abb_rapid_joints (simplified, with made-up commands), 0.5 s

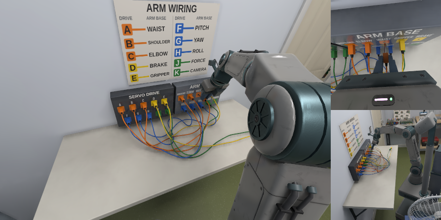R joints -7 8 -12 92 19 56 -37, 596 23 136, 43 21 -88, 44 -90 0, 15. Torso joints 356. Base. Head 6 36. Camera 11 160 464, 81 9 -58, 11 -99 0
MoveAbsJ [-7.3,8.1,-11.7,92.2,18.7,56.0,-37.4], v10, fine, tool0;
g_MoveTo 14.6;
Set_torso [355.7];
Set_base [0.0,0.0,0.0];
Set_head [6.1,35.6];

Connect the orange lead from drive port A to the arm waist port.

MoveAbsJ [-7.9,12.6,-11.1,86.7,18.6,56.9,-35.5], v60, fine, tool0;
g_MoveTo 0.0;
Set_base [-0.1,0.0,0.0];
